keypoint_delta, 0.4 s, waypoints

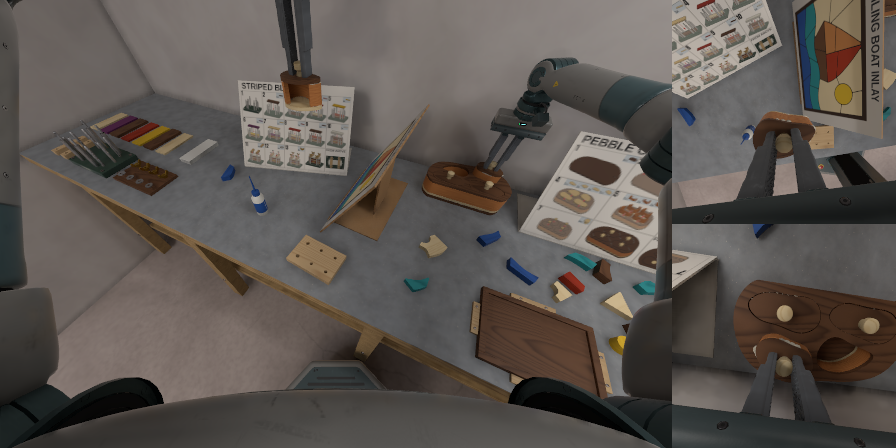R 514 462 607, 0 100 0, -90 0 44, 20. L -73 161 524, 0 100 0, 89 0 -46, 20. Base. Head 0 52. Camera 579, 0 79 62, 100 0 0

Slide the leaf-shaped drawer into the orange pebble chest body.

R500513500482499508518499491 L500500500482500509518499491 B500500500
